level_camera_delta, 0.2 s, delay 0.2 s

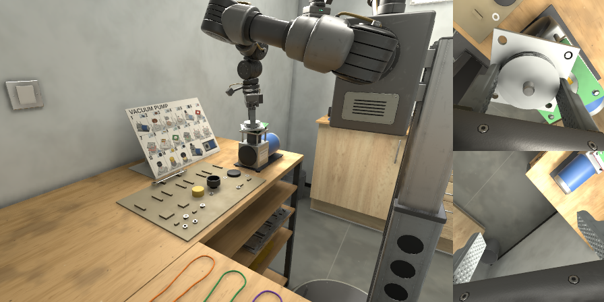R 376 -88 1180, -1 100 0, -91 -1 -41, 110. L 104 236 1000, 8 100 2, -1 -2 100, 66. Base. Camera 444, 0 34 94, 100 0 0

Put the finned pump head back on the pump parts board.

R500500499 L502490499500499508492
